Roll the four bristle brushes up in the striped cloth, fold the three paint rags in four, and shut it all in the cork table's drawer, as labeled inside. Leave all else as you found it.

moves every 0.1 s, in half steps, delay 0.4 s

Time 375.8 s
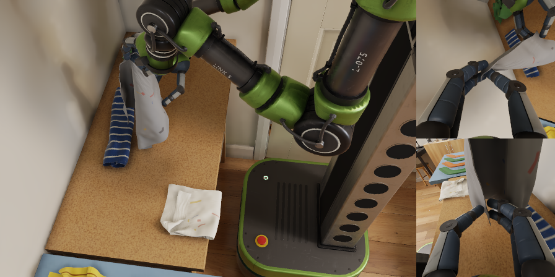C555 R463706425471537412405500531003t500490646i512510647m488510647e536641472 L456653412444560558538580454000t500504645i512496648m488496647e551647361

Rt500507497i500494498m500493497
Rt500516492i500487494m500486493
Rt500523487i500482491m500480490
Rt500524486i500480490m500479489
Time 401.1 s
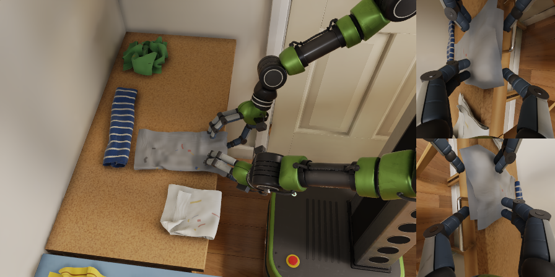C555 R503735412422545457447415507055t500464646i512535646m488535646e607646452 L500735390431548554553585492055t500537645i512465646m488465646e596646334

R510484497500500497500t500505500i500495500m500495500 L513484498500500497500t500496500i500505500m500504500
R512484499499500496500t500505500i500495500m500495500 L513482498499500496500t500496500i500505500m500504500
R512484499498500494500t500505500i500495500m500495500 L513482498498500494500t500496500m500504500
R512486499498500494500t500505500i500495500m500495500 L513482498498500494500t500496500i500505500m500504500
R509486499498500494500t500505500i500495500m500495500 L513484498500500493500t500496500i500504500m500504500
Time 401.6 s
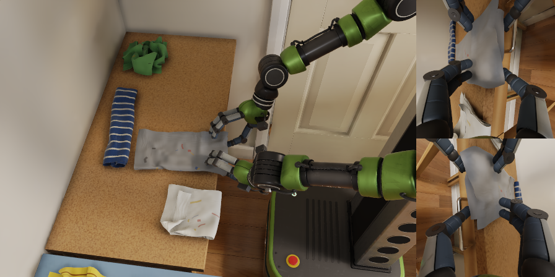C555 R504733412422546458447416507045t500469646i512530646m488531646e609646453 L501733390431548554553584492045t500532645i512470646m488469646e598645334

R504486499500500493500t500505500i500495500m500495500 L509486499500500493500t500496500i500504500m500504500
R500486500t500505500i500496500m500495500 L504488499t500496500i500504500m500504500
R496488501499500496500t500505500i500496500m500495500 L501488502499500496500t500496500i500504500m500504500
R494490499498500494500t500505500i500496500m500495500 L500492500498500494500t500496500i500504500m500504500
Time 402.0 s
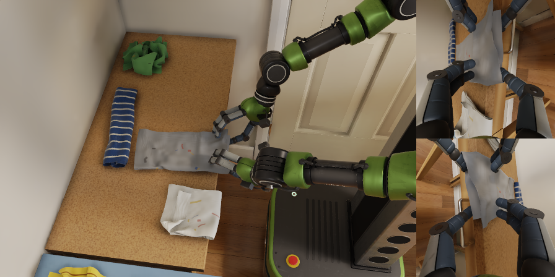C555 R505731412423548457444417508034t500474646i512525646m488525646e611646453 L503731390433551554556583492037t500528645i512475646m488473646e599645333

R493492500498500494500t500505500i500496500m500495500 L498494501500500493500t500496500i500504500m500504500
R494494499500500493500t500505500i500496500m500495500 Lt500496500i500504500m500504500
R497498500t500505500i500496500m500495500 Lt500496500i500504500m500504500
Rt500500499i500496500m500495500 L503500500499500498500t500496500i500504500m500504500
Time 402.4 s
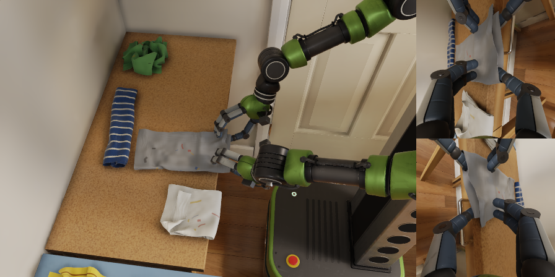C555 R505729412425550457442419508023t500480646i512520646m488520646e611646453 L504729390434553554558581492028t500523645i512479646m488478646e600645332

R500502500t500500499i500496500m500495500 L504502499t500496500i500504500m500504500
R502504499i500496500m500495500 L504504499t500496500i500504500m500504500
R504506499i500496500m500495500 L506506498t500496500i500504500m500504500
R504506499i500495500m500495500 Lt500496500i500504500m500504500
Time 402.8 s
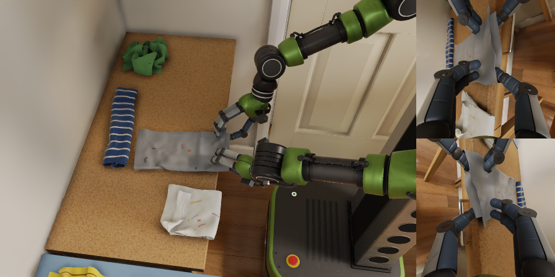C555 R505729412427553457439421508015t500483646i512516646m488514646e610646453 L504729390436555554561579492018t500519645i512484646m488482646e600645333

Ri500495500m500495500 L504504499t500496500i500504500m500504500
Ri500495500m500495500 Lt500496500i500504500m500504500
R503500500i500495500m500495500 L503500500t500496500i500505500m500504500
Ri500495500m500495500 Lt500496500i500505500m500504500
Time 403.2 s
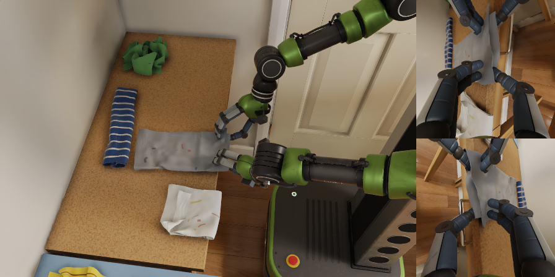C555 R505729412427553457439421508010t500483645i512511646m488509647e610646453 L504730390436555553561579491009t500514645i512488646m488487646e600645333

Ri500495500 Lt500496500i500505500m500504500
Ri500495500 Lt500496500i500505500m500504500
Rt500507497i500495497m500494497 Lt500495500i500506500m500505500
Rt500515494i500490494m500489494 Lt500494500m500505500
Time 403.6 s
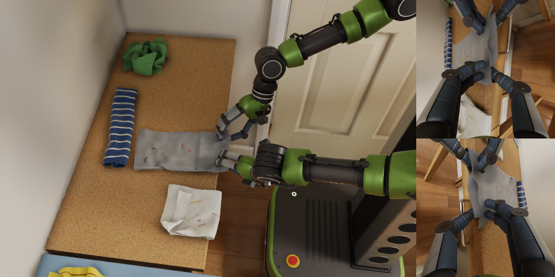C555 R505730412427553457439421508004t500483645i512505647m488503647e610646453 L504730390436555553561579491000t500509645i512494647m488492646e600645333

Rt500521490i500486492m500484491 Lt500498499m500506500
Lt500492497i500508497m500505498
Rt500514494i500491495m500488494 Lt500483492i500514493m500512494
Rt500508497i500495498m500493497 Lt500476487i500520490m500517491
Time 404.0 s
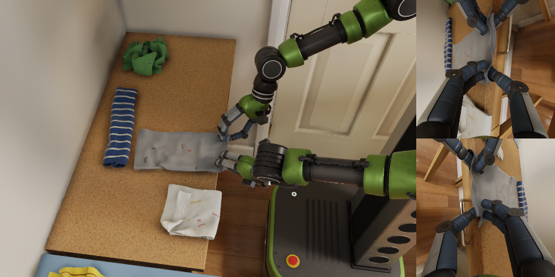C555 R505730412427553457439421508000t500485644i512500646m488500646e610646453 L505730390436555553561579491000t500508647i512495648m488494647e600645333

Rt500504499i500499499m500496498 Lt500474485i500521488m500519490
Rt500502500i500501500m500497499 Li500521489
Lt500475486
Rt500503499i500499499
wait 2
R509496499 L509496499
R519492496 L518492497
R534488496 L531486495
R545484495t500504499i500497499m500496498 L540482494
R551480493t500505498m500495497 L549480492
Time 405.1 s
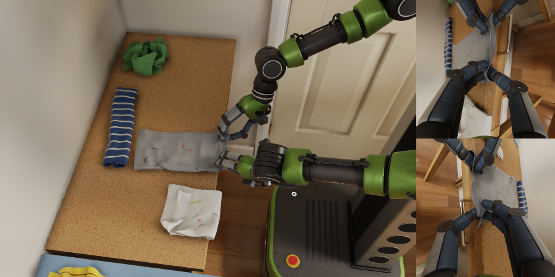C555 R505730412427553457439421508000t500487644i512501645m488500646e610646453 L504730390436555553561579491000t500508647i512496648m488495648e600645333

R555478491t500506498i500496499m500494497 L549478492
R553476492i500495498 L549476492
R551476493t500507497m500493497 L546474492502500499500
R550474494499500498500t500508497i500494497m500492496 L544474493500500497500
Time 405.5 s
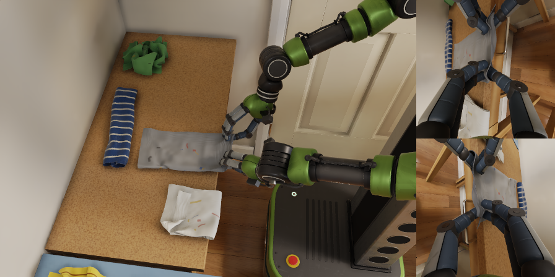C555 R510728411427553457439421508000t500487644i512501645m488500646e616645455 L509728389436556553561579491000t500508647i512496648m488495648e605643330

R550472494498500497500t500509496 L544472493
R550470494499500496500t500510496i500493497m500491496 L544470493499500496500
R549468492499500496500m500491495 L543468494499500496500
R549468492499500496500t500511495i500492496 L543468494499500496500
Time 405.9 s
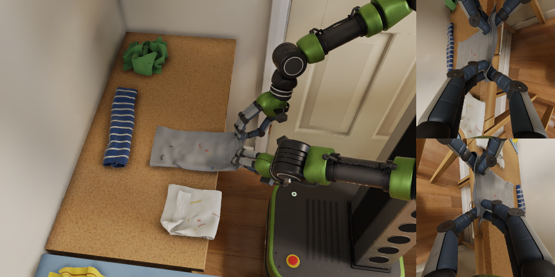C555 R517725410427553457439421508000t500487644i512501645m488499646e622643458 L516725388436556553561579491000t500508647i512496648m488495648e610641326

R547468494499500496500m500490495 L543470494499500496500
R538472495499500496500t500512495i500492496 L535472495
R532478497 L528478495500500497500
Ri500491496m500489495 L518486497
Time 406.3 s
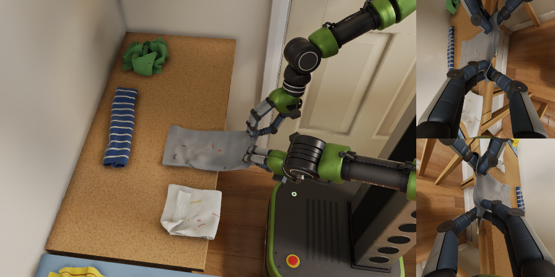C555 R526719409428554457437423509000t500487644i512500645m488499646e629640464 L524719387438557553563577491000t500508647i512496648m488495648e617638320

Rt500513494m500489494
Ri500491495
Rt500514494i500490495m500488494
hold
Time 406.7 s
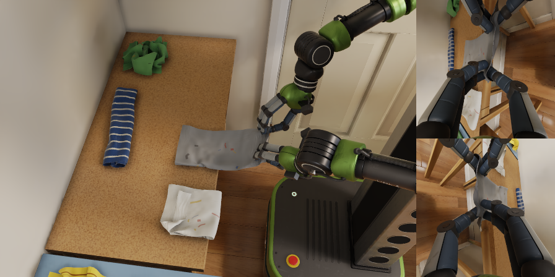C555 R532715408429556457435424509000t500487644i512500645m488499646e632638467 L529716386439559553564576491000t500508647i512496648m488495648e619635317

hold
R509498499t500515493m500488493 L506498498
R516498498i500489494m500487493 L513498498
R516498498 L513498498
R509498499t500516493 L509498499499500498500
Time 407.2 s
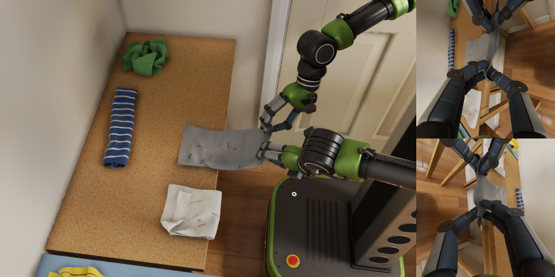C555 R533715408429556457435424509000t500487644i512500645m488499646e633637468 L530715386439559553565576491000t500508647i512496648m488495648e620635316

R496494501499500496500 L496496501499500496500
R482488503498500494500t500517492i500488493m500486492 L484490502498500494500
R467480506497500490500 L469482505497500490500
R459476507497500485500 L459476507497500485500
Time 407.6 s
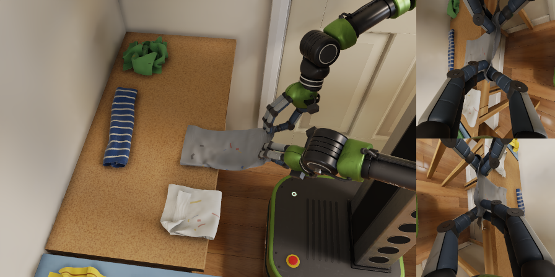C555 R535715407429556457435424509000t500487644i512500645m488499646e634637469 L532715386439559553565576491000t500508647i512496648m488495648e620634315

R453472509497500482500m500485492 L450470509497500482500
R449470511499500481500 L447468508499500481500
R446468511499498481500 L447468508499500481500
R446470511498500480500 L447470508498500480500
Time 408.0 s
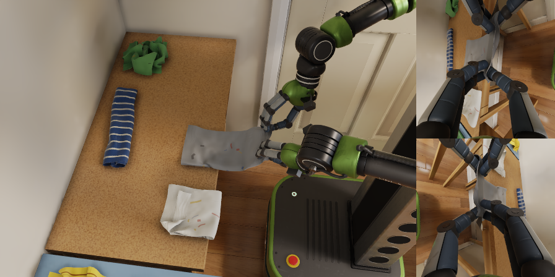C555 R531712408432559456432428510000t500488644i512500645m488499646e632638465 L528712386442562552569572490000t500508647i512496648m488495648e619636319

R448474510497500478500 L445474509497500478500
R448478510497500478500 L445478509497500478500
R446484511497500478500 L445484509497500478500
R445490512497500478500 L445490509497500478500
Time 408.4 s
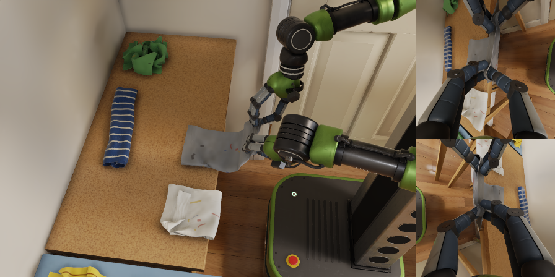C555 R524708409438564456425435510000t500488644i512500645m488499646e628641459 L521708388448568552575565490000t500508647i512496648m488495648e614639325

R445496512497500478500 L444496510497500478500
R445502512497500478500 L446502511497500478500
R449506511497500478500 L448506510497500478500
R452510512497500478500 L453510509497500478500
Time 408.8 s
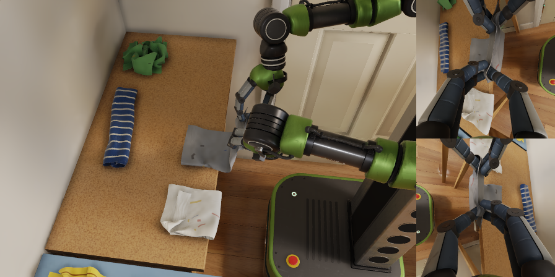C555 R515705411447571454417446512000t500488644i512499645m488499646e614645453 L511705389458575551583554488000t500508647i512496648m488495648e600645333

R455512510498500477500t500517492 L454514508497500478500
R457516508498500480500 L455518510495500479500
R456522511498500480500 L455522510495500479500
R456528511498500480500 L455528510496500481500
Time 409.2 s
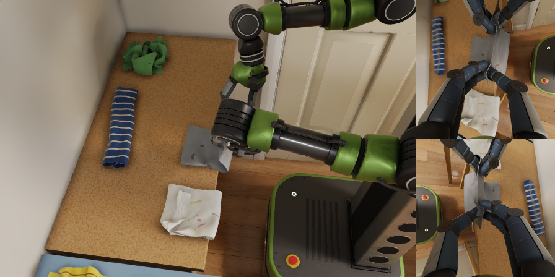C555 R507706413455576453411455513000t500488644i512499645m488499646e603647451 L504706391467580549589544488000t500508647i512496648m488495648e590646337

R456534511498500480500 L457534508498500480500
R460538509497500478500 L460540509498500480500
R464542508497500478500 L464542508497500478500
R469544508497500478500 L469544508497500478500
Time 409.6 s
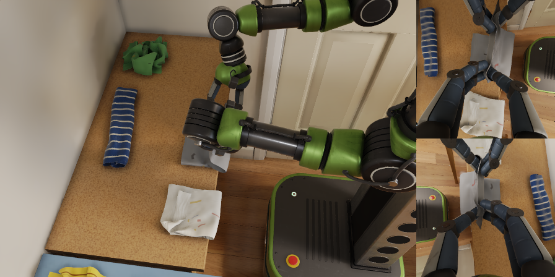C555 R500709414464580451407467513000t500488644i512499645m488499646e590647449 L496709393477585548593533487000t500508647i512496648m488495648e576647342

R476546507497500478500 L475544506497500478500
R480546507498500480500 L479546505497500478500
R485540506499500481500 L485540503497500482500
R490530503500500486500 L488530501497500485500
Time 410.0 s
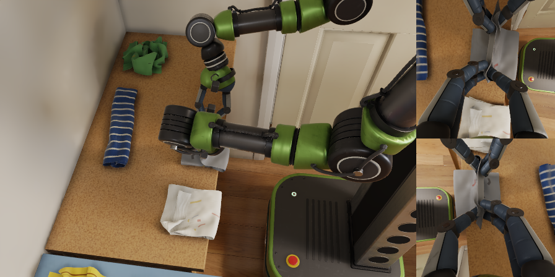C555 R493716416475583450403479514000t500488644i512499645m488499646e576645449 L490716394487588546597521486000t500508647i512496648m488495648e563645346

R494518502 L494518499
hold
hold
hold
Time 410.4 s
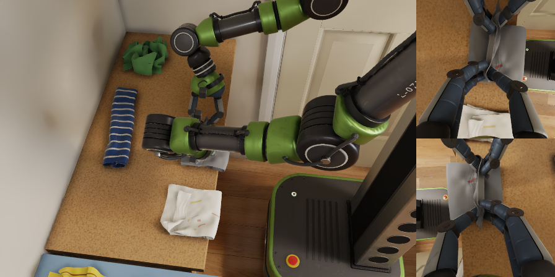C555 R489724417485584448401491514000t500488644i512499645m488499646e560640449 L486724395499589545599509486000t500508647i512496648m488495648e547640350

hold
hold
R500498500t500514493i500491495m500489493 L498498501500500503500t500479488i500517491m500515492
R497498500501500504500t500502498i500506500m500505499 L497498502501500504500t500495495i500501496m500500497
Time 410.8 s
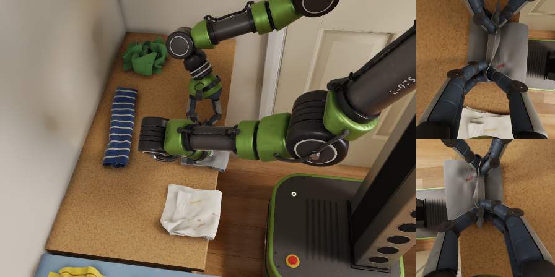C555 R489725417486585449401493514000t500488644i512499645m488498646e558639449 L486725395500590544599507486000t500508647i512496648m488495648e545639351

R493498500500500507500t500488501i500522502m500522501 L494500502500500507500t500514498i500483498m500483499
R493500500503500510500t500483502i500523501m500527501 L494500502501500509500t500521500i500480499m500478500
R488500501501500512500t500483502i500524501m500526501 L490500503501500512500t500523501i500476500m500477500
R488500501501500512500t500491501i500514500m500515500 L487498502502500513500t500513500i500486500m500487500
R484498502502500513500m500506500 L485498503503500515500t500505500m500495500
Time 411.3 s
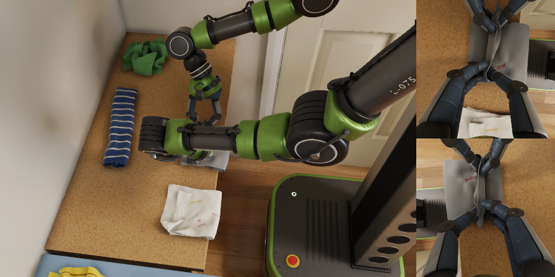C555 R489725417486585449401492514000t500488643i512501645m488499646e557639449 L485725395499590544599508486000t500508646i512495648m488495647e545639351

R482498503502500516500i500502500 L484498502503500518500i500499500
R481498504503500518500 L481498501503500518500
R478496503504500519500 L478496503503500518500t500499500
R476494505504500519500 L473496504503500518500
